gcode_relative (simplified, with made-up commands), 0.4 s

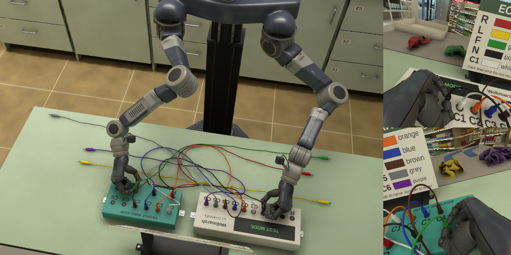R 659 -224 59, 29 67 -68, 91 -42 -3, 1, tips 20 35 106, 18 57 107, 7 45 63, -10 43 56, -22 42 51. L 668 240 75, 32 -67 -67, -91 -42 -2, 1, tips 17 -36 106, 19 -58 108, 6 -45 62, -10 -43 56, -22 -41 51. Base. Camera 1362 103 1427, -60 -10 -80, -18 98 1

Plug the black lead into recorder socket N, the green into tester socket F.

T1 G91 G1 X0.5 Y-0.1 Z3.8 A-0.5 B0.3 C0.0 S5.7
T1 M100 (thumb) -1.0 -19.3 10.1
T1 M100 (index) -4.1 17.2 8.1
T2 G91 G1 X0.2 Y0.0 Z3.5 A0.7 B0.0 C0.0 S6.0
T2 M100 (thumb) -1.6 19.3 8.1
T2 M100 (index) -2.0 -18.1 8.0
